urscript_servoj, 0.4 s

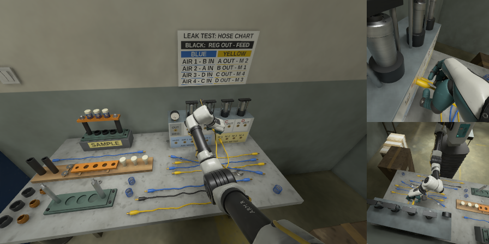R joints 47 11 63 -32 -91 100, 615 -453 1002, 41 -10 -91, -25 -97 0, 12, tips 17 28 106, 18 66 108, 7 44 74, -10 40 66, -21 40 59. Torso joints 378. Base. Head -22 33. Camera 86 -38 1498, 76 -31 -56, -38 -93 1
servoj([0.8266, 0.1995, 1.0912, -0.5579, -1.5853, 1.7493])
rq_move(223)
set_thumb([0.017, 0.028, 0.106])
set_index([0.018, 0.066, 0.108])
set_middle([0.007, 0.044, 0.074])
set_ring([-0.010, 0.040, 0.066])
set_little([-0.021, 0.040, 0.059])
set_torso([0.378])
set_base([0.000, 0.000, 0.0000])
set_head([-0.3847, 0.5779])

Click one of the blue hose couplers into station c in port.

servoj([0.8005, 0.2112, 1.3188, -0.5560, -1.7585, 1.6420])
rq_move(206)
set_thumb([0.017, 0.023, 0.106])
set_index([0.017, 0.070, 0.107])
set_base([0.000, 0.000, 0.0001])
